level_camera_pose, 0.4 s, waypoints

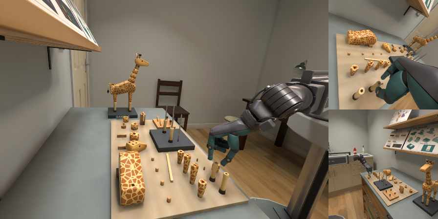R 185 267 436, -6 100 -8, -84 -1 55, 8, tips 15 28 122, 15 67 123, 6 36 87, -9 31 78, -18 32 70. Camera 354, 3 28 96, 100 -10 0
R546567359494600492416499555008t500500500i500500500m500500500r500500500l500500500

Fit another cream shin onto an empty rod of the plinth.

R546571359494600493417499555009l501500500
